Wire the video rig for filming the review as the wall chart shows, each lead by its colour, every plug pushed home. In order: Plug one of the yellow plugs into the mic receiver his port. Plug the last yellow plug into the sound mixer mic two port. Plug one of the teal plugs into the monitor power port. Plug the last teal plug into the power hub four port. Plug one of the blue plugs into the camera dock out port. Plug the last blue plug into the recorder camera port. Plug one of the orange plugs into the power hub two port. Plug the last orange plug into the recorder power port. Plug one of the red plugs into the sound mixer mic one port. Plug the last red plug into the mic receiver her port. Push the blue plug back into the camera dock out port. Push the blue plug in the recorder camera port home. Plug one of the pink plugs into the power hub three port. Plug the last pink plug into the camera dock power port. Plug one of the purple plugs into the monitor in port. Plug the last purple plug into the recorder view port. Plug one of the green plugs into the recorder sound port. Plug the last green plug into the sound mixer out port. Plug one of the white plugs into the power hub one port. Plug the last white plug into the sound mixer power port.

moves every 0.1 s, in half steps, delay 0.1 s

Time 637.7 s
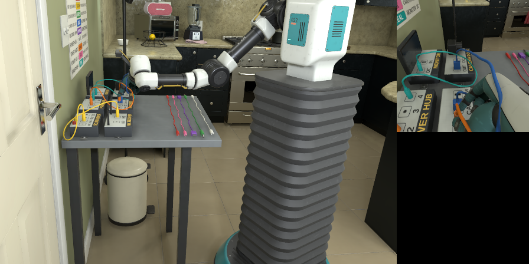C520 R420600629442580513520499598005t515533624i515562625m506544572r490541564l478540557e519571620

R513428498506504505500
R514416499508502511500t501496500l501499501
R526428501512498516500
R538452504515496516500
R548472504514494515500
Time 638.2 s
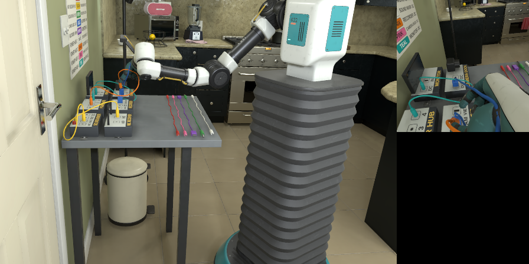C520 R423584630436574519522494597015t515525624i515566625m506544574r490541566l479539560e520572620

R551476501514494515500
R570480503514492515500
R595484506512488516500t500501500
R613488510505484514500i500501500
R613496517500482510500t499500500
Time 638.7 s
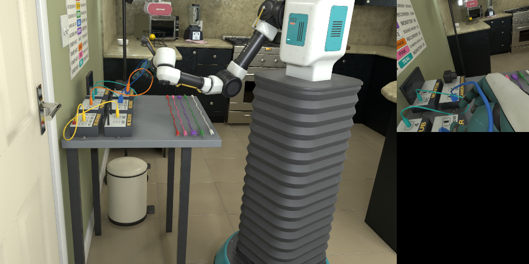C520 R439581632426564520515487598015t516526624i515567625m506544574r490541566l479539560e534583628

R597500519496482505500
R582502518496484501500
R564500515494486499500
R552500509494490499500
R535498503497494500500
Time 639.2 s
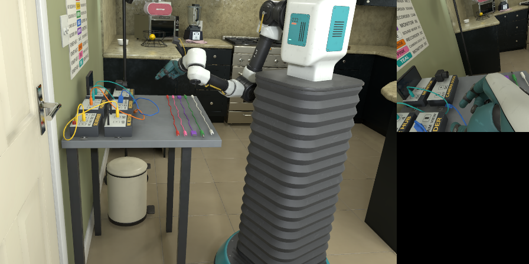C520 R460580636422562507501491600015t515526624i515567625m506544574r490541566l479539560e556590643

hold
hold
hold
hold
hold
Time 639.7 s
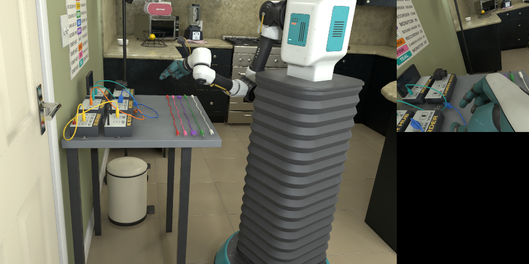C520 R463580636422562505500492600015t515526624i515567625m506544574r490541566l479539560e560591645

R500498497
R499500496
hold
hold
hold
R499496496503492498500
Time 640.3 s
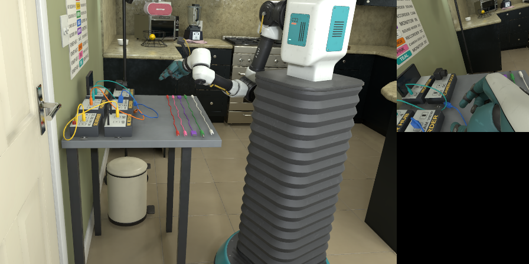C520 R463581636422562505500492600015t515526624i515567625m506544574r490541566l479539560e560591645

R498498491507486492500
R495498486510478487500
R492500483512474483500
R489498478513470480500
R486500475513468480500
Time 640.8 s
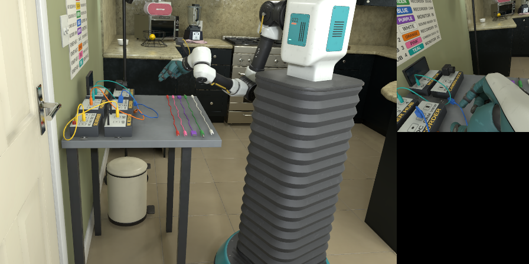C520 R462582633428569498483485597015t515526624i515567625m506544574r490541566l479539560e559590647

R487500472514466482500
R485502471516466481500
R486500468514466479500
R483500468514468479500
R483502468516468481500
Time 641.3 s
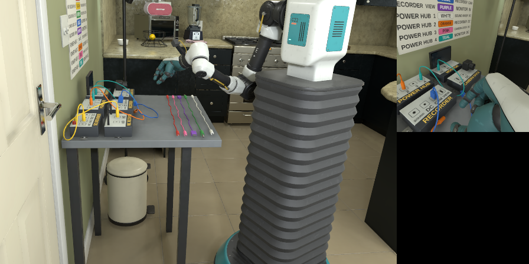C520 R458583626443582489453480586015t515526624i515567625m506544574r490541566l479539560e556590648

R483502468516468481500
R485502466513466480500
R485502466513466480500
R483502468514468479500
R483502468516468481500
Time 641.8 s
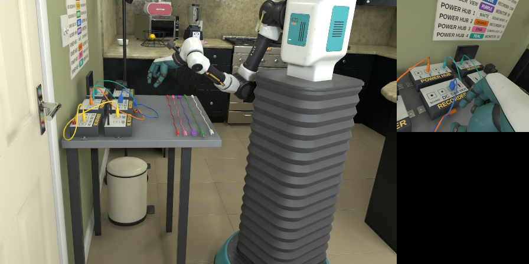C520 R454585618462591486428480567015t515526624i515567625m506544574r490541566l479539560e550588645

R483502465514468482500
R483506465514466482500
R485514466513468480500
R486526468514468479500
R486544468513470480500
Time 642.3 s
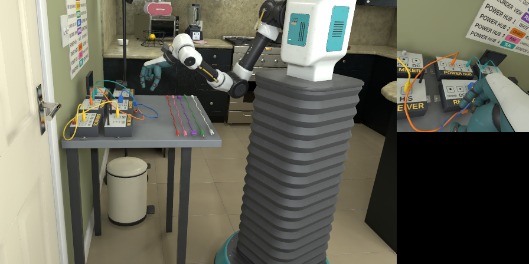C520 R451588610482598490410487542015t515526624i515567625m506544574r490541566l479539560e542586640

R486558468512470483500
R488572471511472484500
R489576476510476487500
R494568482507482490500
R496550488507486492500
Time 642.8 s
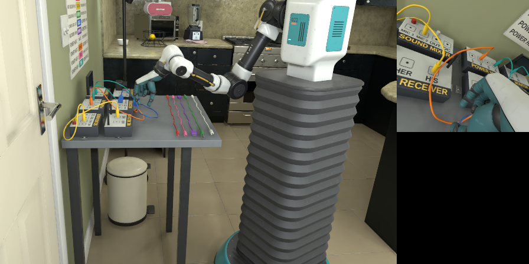C520 R448604604498600498402498519015t515526624i515567625m506544574r490541566l479539560e540586634

R500526493
hold
hold
hold
hold
hold
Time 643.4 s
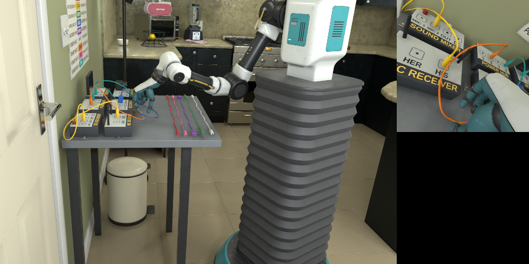C520 R447610603500600500401500514015t515526624i515567625m506544574r490541566l479539560e541586632

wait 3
R503508498
R504520495
R504528492
R502526493
R502522496
R500516497
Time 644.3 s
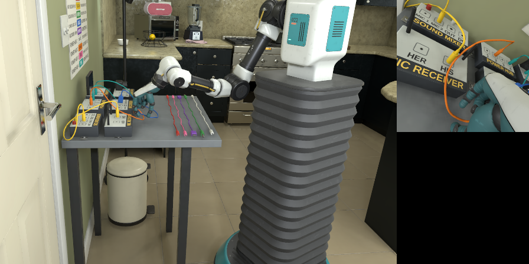C520 R447615602500600500401500514015t515526624i515567625m506544574r490541566l479539560e542587631

R502512499
R502510499
hold
hold
hold
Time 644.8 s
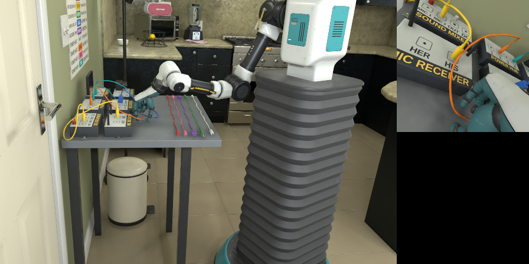C520 R447619602500600500401500514015t515526624i515567625m506544574r490541566l479539560e543587631

Rt500505500i500496500
hold
Ri500496500
R502498499t500504500i500496500
Ri500496500
Rt500504500i501496500
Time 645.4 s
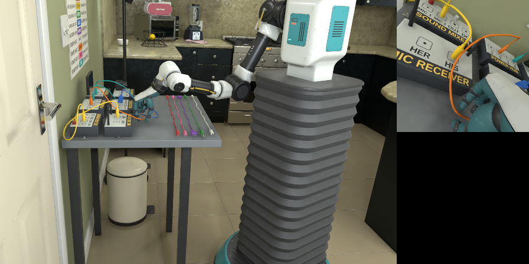C520 R447619602500600500401500514007t515531624i515563625m506544574r490541566l479539560e543587631

Rt500504500i501496500
Rt500504500i501496500
Rt500504500i500496500
Rt500504500i500496500
Rt500504500i500496500
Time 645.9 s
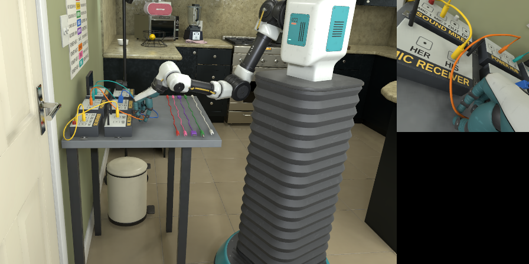C520 R447619602500600500401500514000t515537624i516556625m506544574r490541566l479539560e543587631

Rt500505500i501495500
Rt500506500i501494499
Rt500508499i501493498
Rt500508499i501493498
Rt501513495i502487495m500500499r500500499l500500499
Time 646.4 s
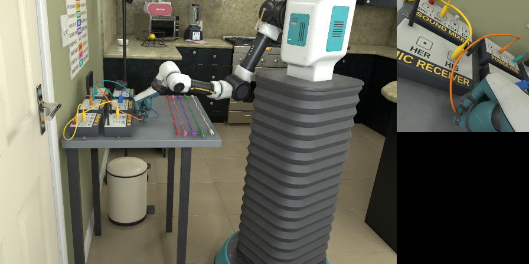C520 R447619602500600500401500514000t515540626i516554626m506544574r490541566l479539560e543587631

Rt502523490i504475490m500500497r500500497l500500497
Rt503531485i506467484l501500497
Ri506469484m500500497r500500497
Rm500500497r500500497l501501498
Rt503531485m500500497l500500498
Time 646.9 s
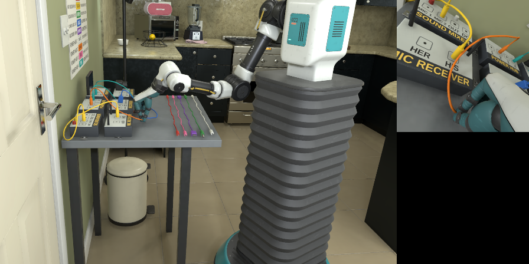C520 R447619602500600500401500514000t516542625i517551625m506544571r490540563l479539557e543587631

Rm500500497r500500497l500500498
Rt503531486m500500497l500500498
Rm500500497r500501497l500501498
Rm500500497l500501498
Rm500500497
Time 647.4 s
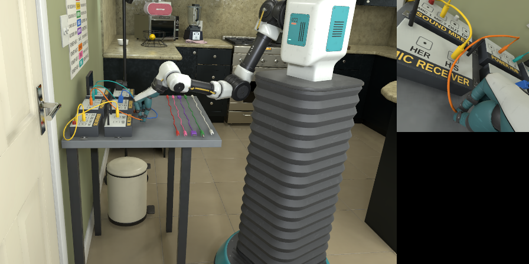C520 R447619602500600500401500514000t516543625i517552626m506544566r490541559l479540553e543587631

Rm500501498r499501498l500501499
Rl500501499
R505492496
R511484492r500501499
R514478489
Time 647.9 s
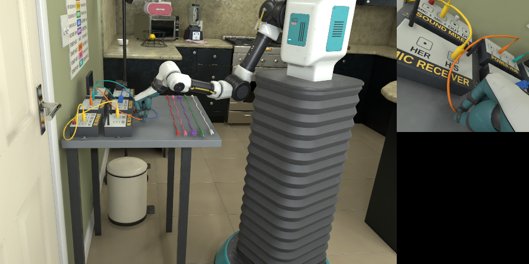C520 R448618601500600500401500514000t516543625i517552626m506545563r490542556l478541551e543587631

R516476488
R516476488503500500500r500501500
R515476486
R515476486
R515476486
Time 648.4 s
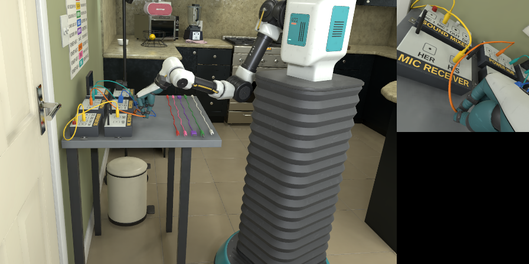C520 R451613598500600501401500515000t516543625i517552626m506545563r490543556l478541551e545588628

R515478486
R515478486
R513480490
hold
hold
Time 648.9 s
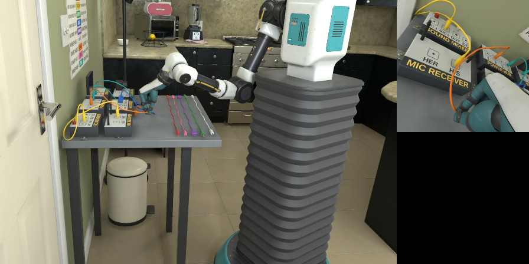C520 R454609596500600501401500515000t516543625i517552626m506545563r490543556l478541551e546588625

hold
R510486493
R518474487
R522466483
R524466485
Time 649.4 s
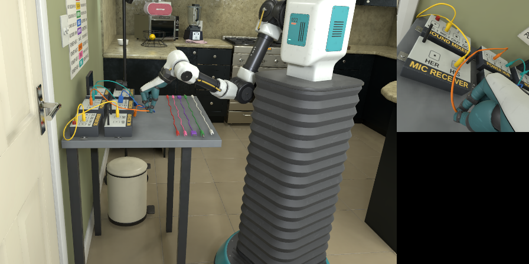C520 R456606594500600501401500514000t516543625i517552626m506545563r490543556l478541551e547588623

R524466485
R522466486
R521464484
R521466484
R522466483
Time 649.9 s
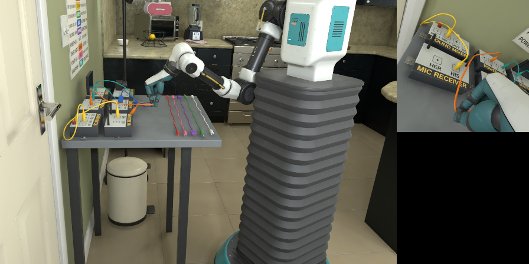C520 R461598591500600501401500515000t516543625i517552626m506545563r490543556l478541551e549588617

R524468485
R522466486
R520470487
R516478491
R509490496499498498500
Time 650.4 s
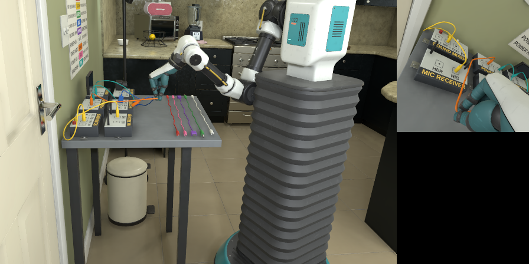C520 R465591588500600501401500515000t516543625i516553626m506545563r490543556l478541551e550587610

hold
R504496499
hold
hold
R496486495
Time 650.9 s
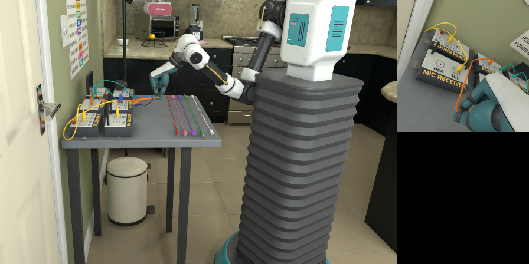C520 R465591587500600500401500514000t516543625i516553626m506545563r490543556l478541551e550587609

R488474491
R483464488498500501500
R482464486
R482466486
R482466486501502502500
